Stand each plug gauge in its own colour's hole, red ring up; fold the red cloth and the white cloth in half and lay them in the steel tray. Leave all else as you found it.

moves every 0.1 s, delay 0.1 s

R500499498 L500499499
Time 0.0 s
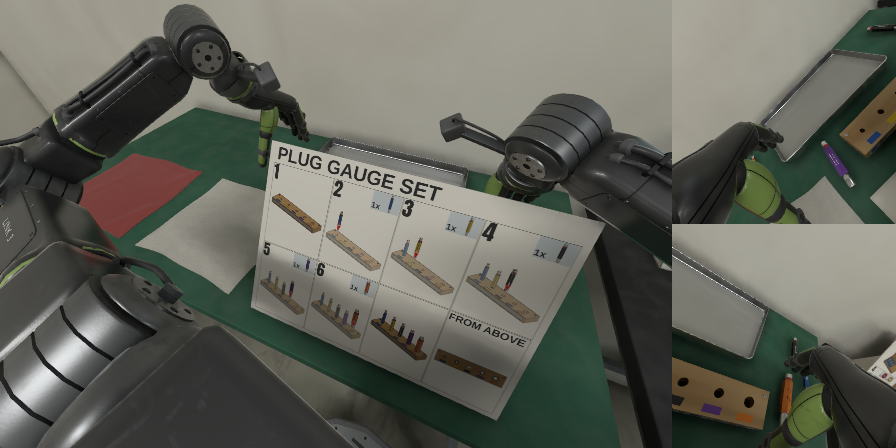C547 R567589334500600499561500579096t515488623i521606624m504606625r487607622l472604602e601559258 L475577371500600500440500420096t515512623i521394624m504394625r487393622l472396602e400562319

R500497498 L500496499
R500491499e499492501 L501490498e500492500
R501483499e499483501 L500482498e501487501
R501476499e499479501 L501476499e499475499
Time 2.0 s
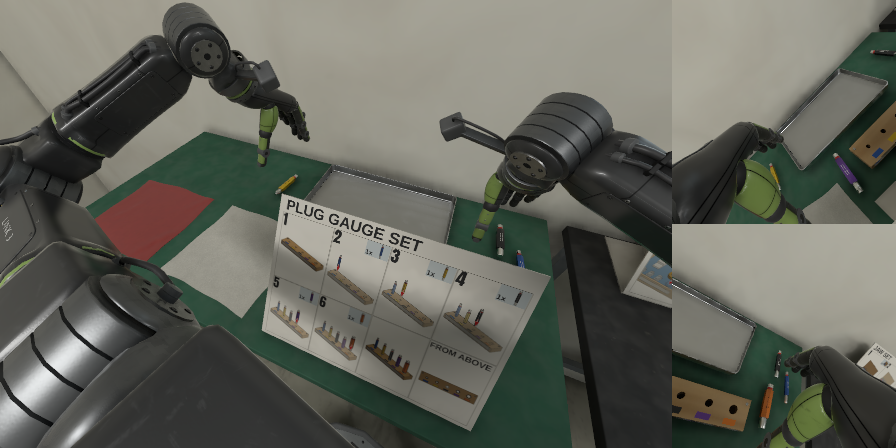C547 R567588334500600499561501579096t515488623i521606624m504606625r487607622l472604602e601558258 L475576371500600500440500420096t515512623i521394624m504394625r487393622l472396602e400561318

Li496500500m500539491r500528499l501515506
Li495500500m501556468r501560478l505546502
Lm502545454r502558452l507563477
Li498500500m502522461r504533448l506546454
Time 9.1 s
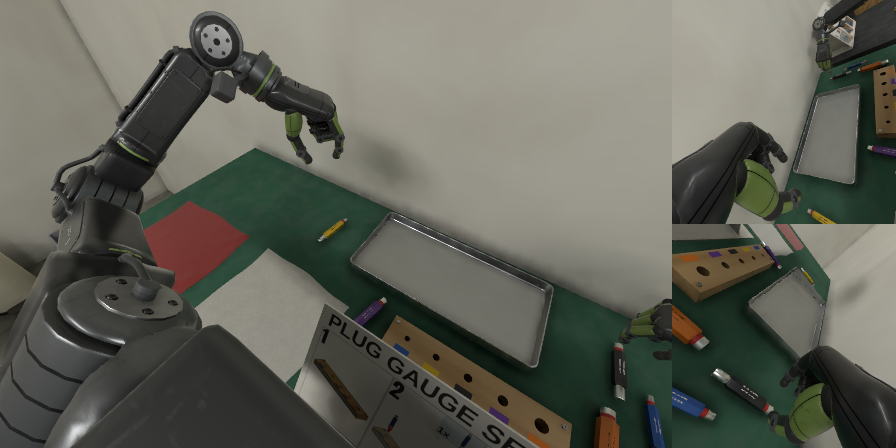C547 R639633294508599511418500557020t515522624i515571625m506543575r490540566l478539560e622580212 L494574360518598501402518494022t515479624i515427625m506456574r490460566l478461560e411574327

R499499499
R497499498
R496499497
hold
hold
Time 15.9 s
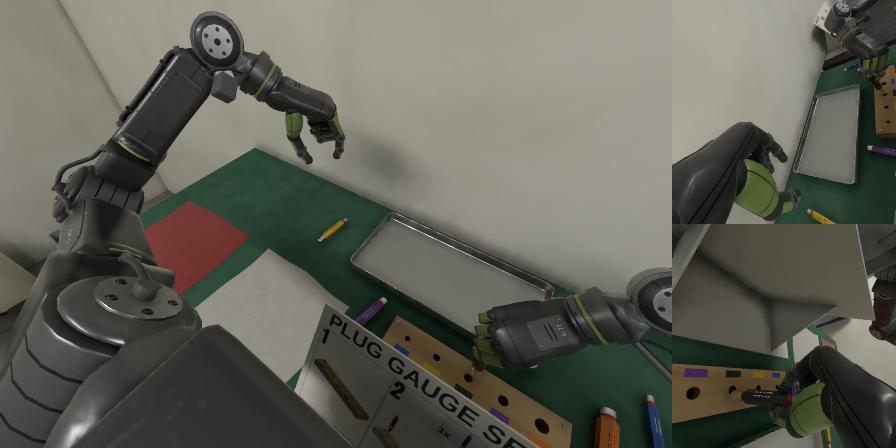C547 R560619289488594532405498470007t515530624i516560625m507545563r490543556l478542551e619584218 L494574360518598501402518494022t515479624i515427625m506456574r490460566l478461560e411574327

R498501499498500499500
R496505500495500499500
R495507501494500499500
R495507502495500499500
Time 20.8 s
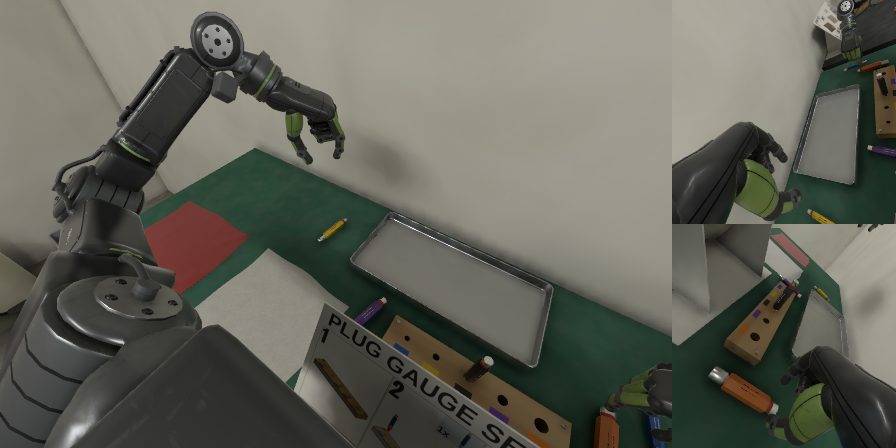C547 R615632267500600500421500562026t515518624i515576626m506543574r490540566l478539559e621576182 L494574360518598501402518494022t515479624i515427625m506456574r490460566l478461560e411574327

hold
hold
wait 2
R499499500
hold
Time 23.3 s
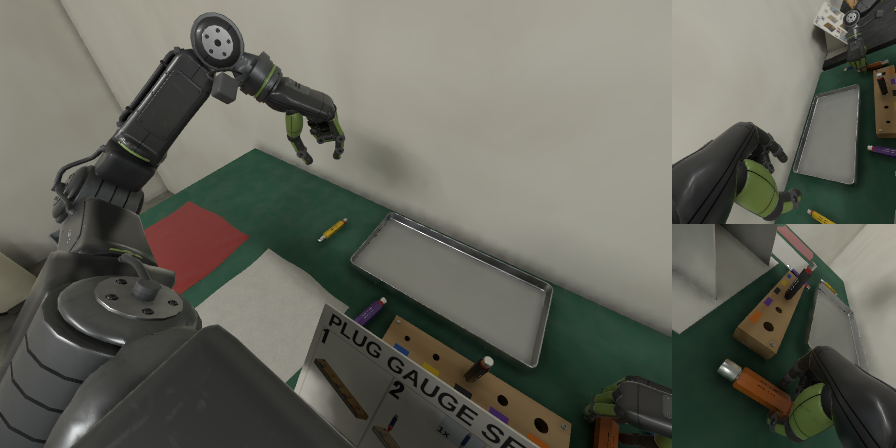C547 R613645266500600500422499562018t515523625i515569626m507543574r490540566l478539559e621580182 L494574360518598501402518494022t515479624i515427625m506456574r490460566l478461560e411575327

Rt500499500i500493500
Rt500499500i501493500
Rt500505499i500495498
Rt501511498i501493497m500500498r500501498l501500499
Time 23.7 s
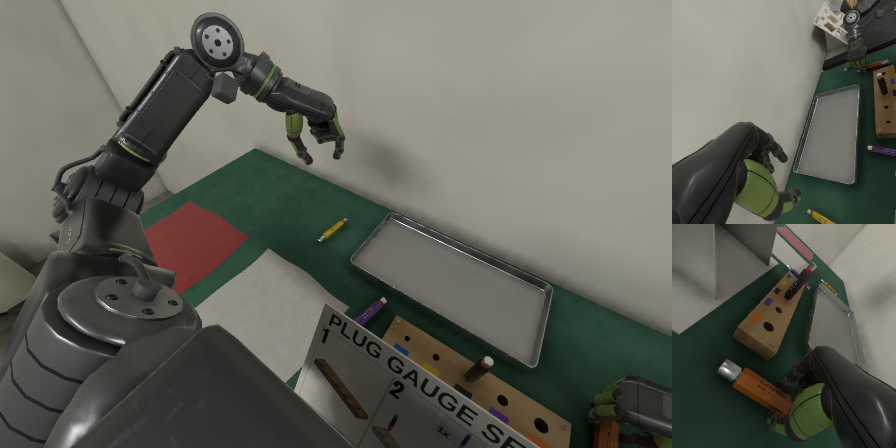C547 R612645266499600500422499562015t515523625i516563627m507543574r490540566l478539559e621580182 L494574360518598501402518494022t515479624i515427625m506456574r490460566l478461560e411574327

Rt501516497i501490496m500500497r500500497l501500497
R500499499t501514497m500500497r500500497
Ri502489497m500500497r500500497l501500497
R499493499t501512497m500500497r500500497
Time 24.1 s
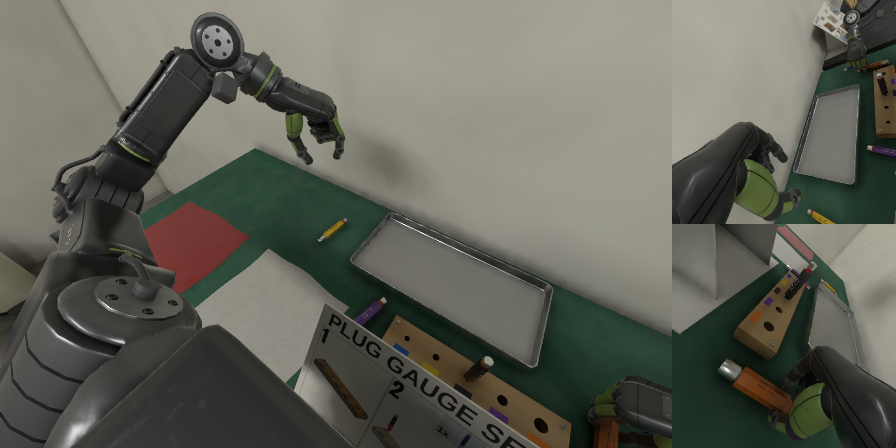C547 R612645266499600500422499562013t515525625i515563625m507544571r490540563l479539557e620580183 L494574360518598501402518494022t515479624i515427625m506456574r490460566l478461560e411574327

R498484498t501511497m500500497r500500497l500500498
R497478496i501489497m500500497r500500497l500500498
R496476494t501510498m500500497l500500498
R495477492i501490497m500500497r500501498l500501498
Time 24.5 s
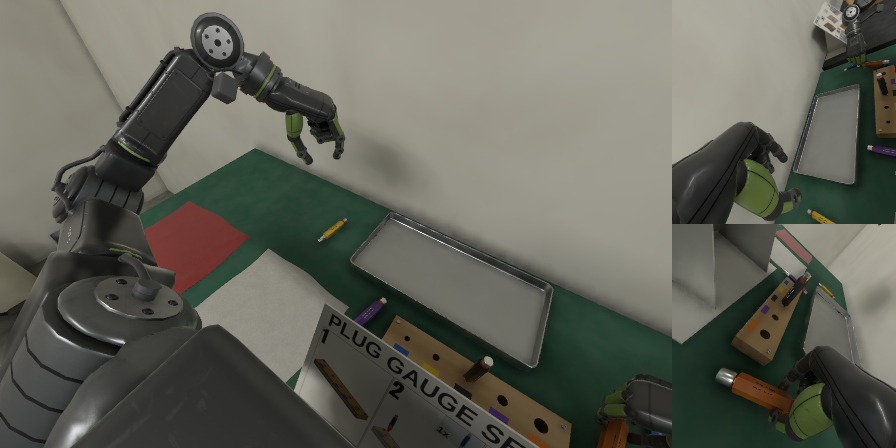C547 R612640265500600500422499562013t515526624i515563626m507544568r490540560l479539554e621578181 L494574360518598501402518494022t515479624i515427625m506456574r490460566l478461560e411574327

R493478491m500500497r500501498
R492479490
R492480489m500501498r499501499l500501499
R493485491
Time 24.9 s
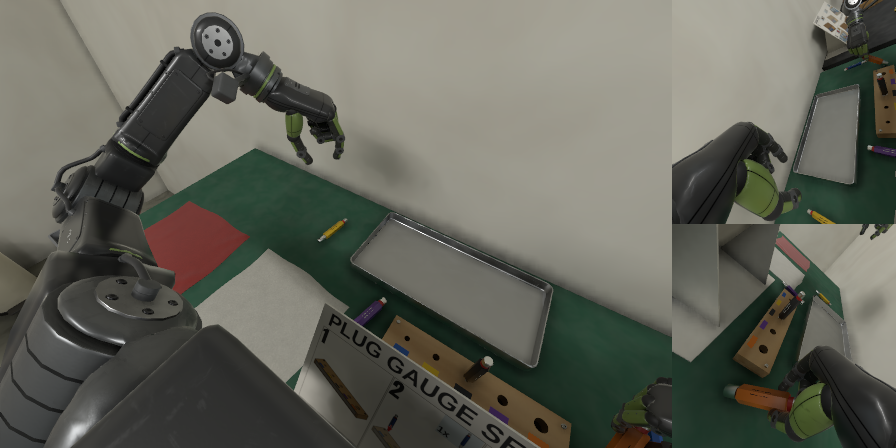C547 R609630261500600501422499562013t515526624i515563626m507544564r490541557l479540552e620573176 L494574360518598501402518494022t515479624i515427625m506456574r490460566l478461560e411574327

R496493495
R499498498t500509498i501492498m500501499r500501499l500501499
Ri501497499
Rt499498502i499503503m499499511r500499510l501498508
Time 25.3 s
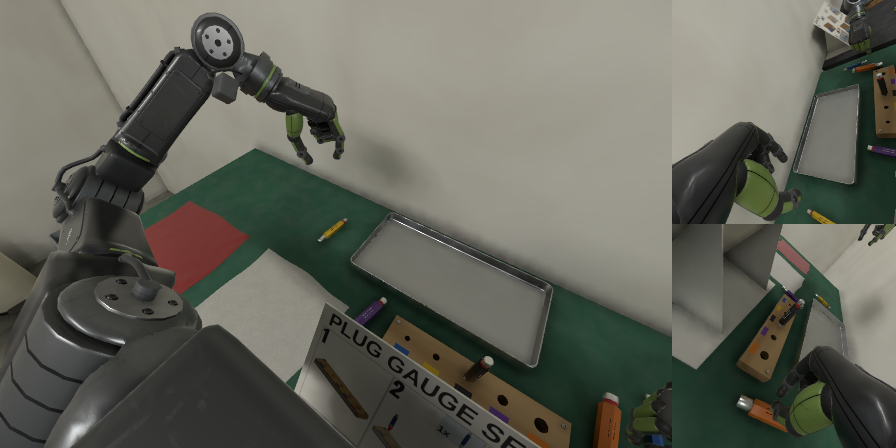C547 R608627260500600501422499562000t516535622i517553623m507545563r490542556l478542551e620571174 L494574360518598501402518494022t515479624i515427625m506456574r490460566l478461560e411575327

R499500499t499498502i499503503r500498510
Rt500491502i499510502
Rt500485501i499519500
Rt500486500
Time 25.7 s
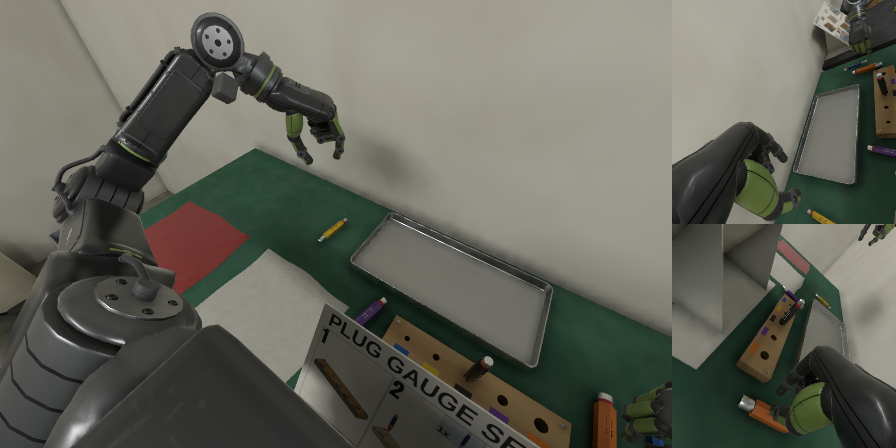C547 R607627260499600500422499562007t515530625i516560626m506544574r490540566l479539559e620572174 L494574360518598501402518494022t515479624i515427625m506456574r490460566l478461560e411575327

hold
hold
hold
hold
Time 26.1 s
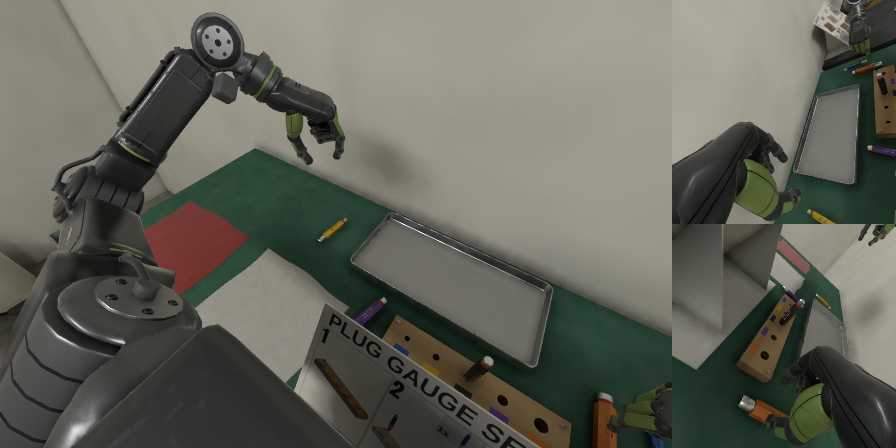C547 R607627260499600500422499562026t515519624i515575626m506544574r490540566l479539559e620572174 L494574360518598501402518494022t515479624i515427625m506456574r490460566l478461560e411575327

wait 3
R505509509500497499500
R509517517500495499500
R506512513
R502503503500499500500
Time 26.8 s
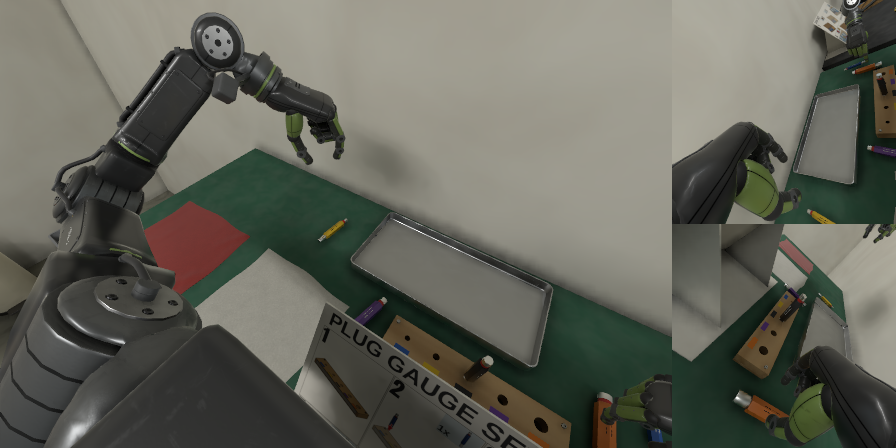C547 R610631264500600500419500559026t515518624i515575626m506544574r490540566l479539559e621575179 L494574360518598501402518494022t515479624i515427625m506456574r490460566l478461560e411575328

hold
hold
R499499499
hold
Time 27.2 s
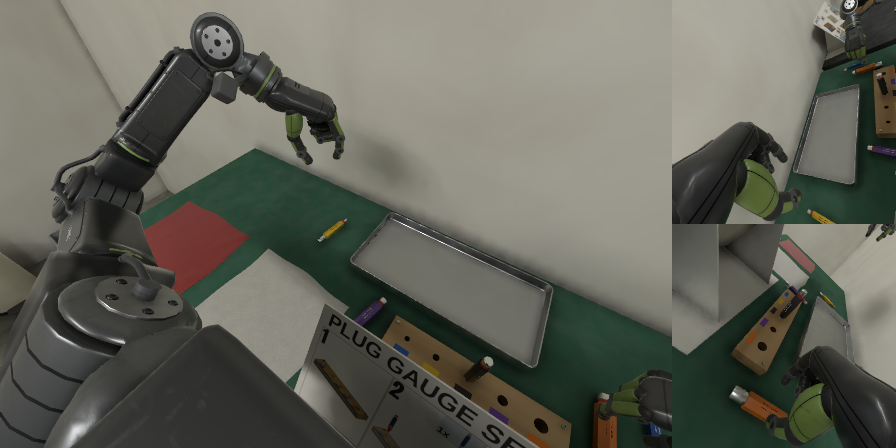C547 R610632265500600500419500558026t515518624i515575626m506544574r490540566l479539559e621576180 L494574360518598501402518494022t515479624i515427625m506456574r490460566l478461560e411574327

R506499509
R517499524500499500500e505505528
R517499525500498500500
R508499513
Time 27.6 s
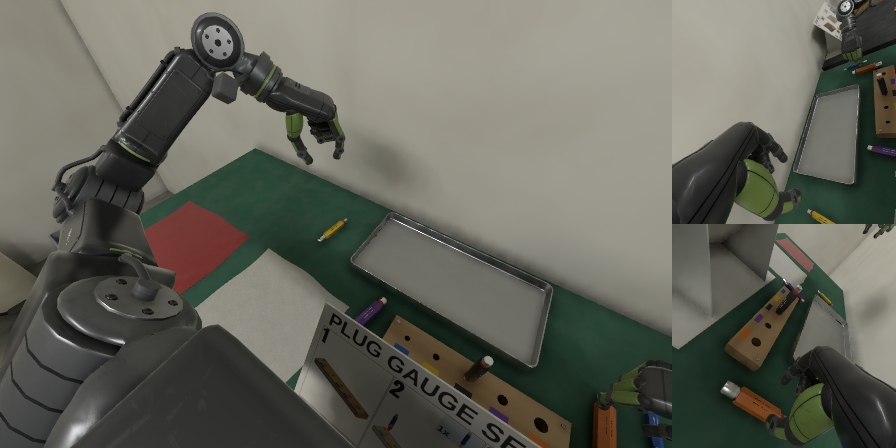C547 R612632268500600500419500558026t515518624i515575626m506544574r490540566l479539559e622577186 L494574360518598501402518494022t515479624i515427625m506456574r490460566l478461560e411575328

hold
R500498498
R500498498
R500505498
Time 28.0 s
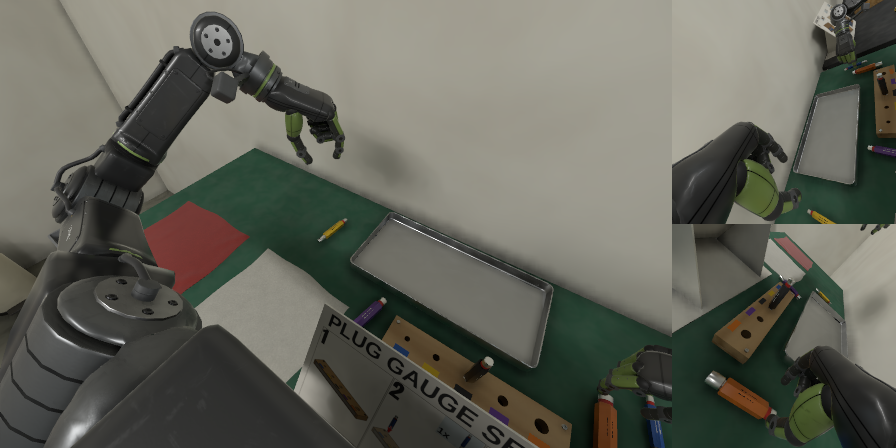C547 R616632273500600500418500557026t515518624i515575626m506544574r490540566l479539559e622578189 L494574360518598501402518494022t515479624i515427625m506456574r490460566l478461560e411574327

R500517497500501500500
R499524495500502500500
R499523495
R500519496
